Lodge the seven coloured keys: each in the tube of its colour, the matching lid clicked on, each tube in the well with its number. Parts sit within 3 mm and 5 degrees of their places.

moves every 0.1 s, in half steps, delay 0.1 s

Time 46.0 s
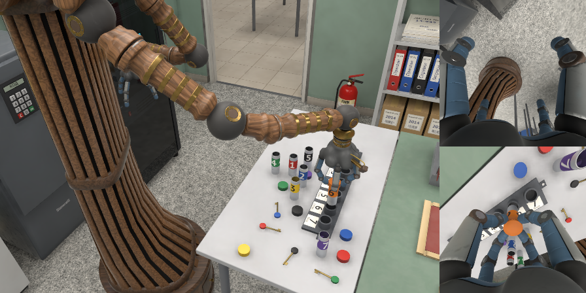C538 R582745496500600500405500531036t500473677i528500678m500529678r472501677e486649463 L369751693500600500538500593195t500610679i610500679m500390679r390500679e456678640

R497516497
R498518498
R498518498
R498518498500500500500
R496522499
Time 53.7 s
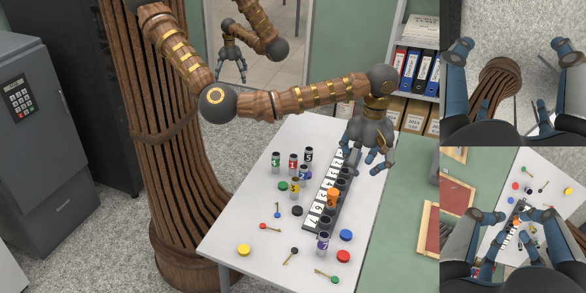C538 R586692457500600500432500573049t500466679i535500679m500534679r466500679e482633460 L496753734500600500578500562195t500610679i610500679m500390679r390500679e546679644

R496538499e507536503 L498538500e503536495
R498546498e505542503 L500546500e503538495
R498548500e505542503 L500550500e505538495
R498546502e505542503 L498546500e503538497
R498540500e505540503 L498542500e503538497
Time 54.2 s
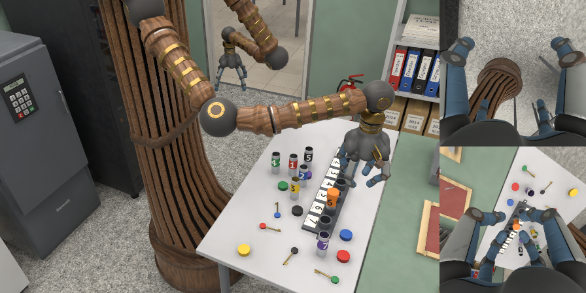C538 R586705457500600500432500573049t500466679i535500679m500534679r466500679e481644461 L496765734500600500578500562195t500610679i610500679m500390679r390500679e546689644

R496538501e505540503 L498540500e503538495
R496536501e504538501 L498536500e503538495
R498538500e506538501 L498538500e503538497
R498538500e507538503 L498540500e503538497
R498538500e505538503 L498538500e503538495
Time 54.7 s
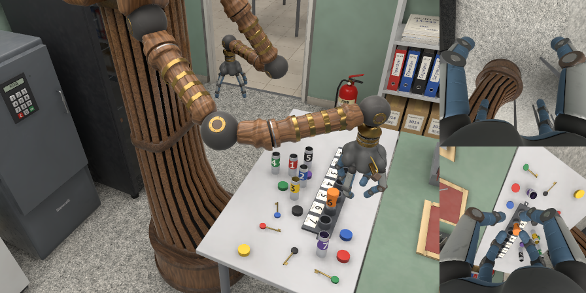C538 R586716457500600500432500573049t500466679i535500679m500534679r466500679e481655461 L496776734500600500578500562195t500610679i610500679m500390679r390500679e546700644

R498538500e504538501 L498538500e503538495
R498538500e504538501 L498540500e503538497
R496538501e505538503 L498540500e503538497
R496536501e505538503 L498538500e503538497
R498538500e505538503 L498538500e503538495
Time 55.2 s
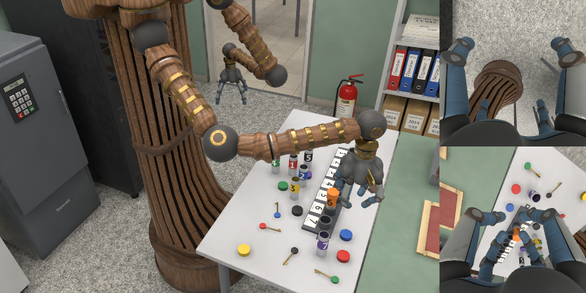C538 R586727457500600500432500573049t500466679i535500679m500534679r466500679e481666461 L496787734500600500578500562195t500610679i610500679m500390679r390500679e546711644

R498536500e507538503 L498538500e503538495
R498538500e505538503 L498540500e503538497
R498538500e504538501 L498540500e503538497
R498534500e504536501 L498534500e503538497
R498522500e506530499 L498524500e503536495
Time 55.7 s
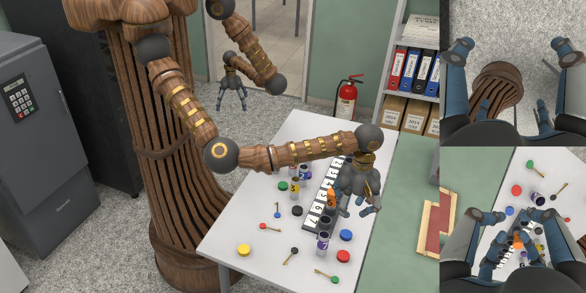C538 R586738457500600500432500573049t500466679i535500679m500534679r466500679e482677461 L496798734500600500578500562195t500610679i610500679m500390679r390500679e546722644

R496510501e504516499 L498512500e503520495
hold
hold
hold
hold
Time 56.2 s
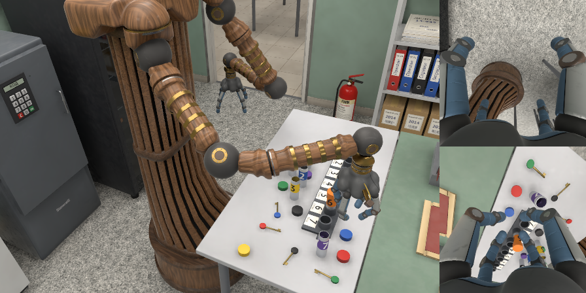C538 R586740457500600500432500573049t500466679i535500679m500534679r466500679e481681460 L496800734500600500578500562195t500610679i610500679m500390679r390500679e546727644

hold
R471500500
R440498499
R412498499500496500500
R395498498500494500500e407522469
R383502499500492500500e392498456
